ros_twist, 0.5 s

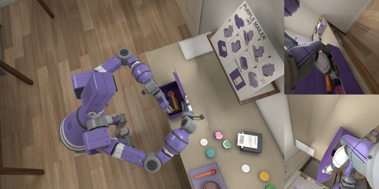R 633 -82 220, 16 99 -6, 9 -7 -99, 81, tips 19 -3 124, 17 92 125, 4 95 125, -13 95 122. L 519 -31 69, 37 2 -93, -5 100 0, 79, tips 15 0 125, 20 -94 125, 4 -94 125, -13 -94 122. Base. Camera 444 -503 1599, -4 37 -93, 95 -28 -15

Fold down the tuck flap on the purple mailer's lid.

right_twist: {linear: {x: -0.034, y: -0.001, z: -0.089}, angular: {x: 0.00, y: -0.78, z: 0.00}}
right_gripper: {position: 0.079}
right_thumb: {thumb_x: -0.006, thumb_y: 0.003, thumb_z: 0.001}
right_index: {index_x: 0.003, index_y: 0.006, index_z: 0.000}
right_middle: {middle_x: 0.000, middle_y: 0.000, middle_z: 0.000}
right_ring: {ring_x: 0.000, ring_y: 0.000, ring_z: 0.000}
left_twist: {linear: {x: 0.000, y: 0.000, z: 0.000}, angular: {x: 0.00, y: 0.00, z: -0.01}}
left_gripper: {position: 0.079}
left_thumb: {thumb_x: 0.000, thumb_y: 0.000, thumb_z: 0.000}
left_index: {index_x: 0.000, index_y: 0.000, index_z: 0.000}
left_middle: {middle_x: 0.000, middle_y: 0.000, middle_z: 0.000}
left_ring: {ring_x: 0.000, ring_y: 0.000, ring_z: 0.000}
cmd_vel: {linear: {x: 0.000, y: 0.000}, angular: {z: 0.000}}
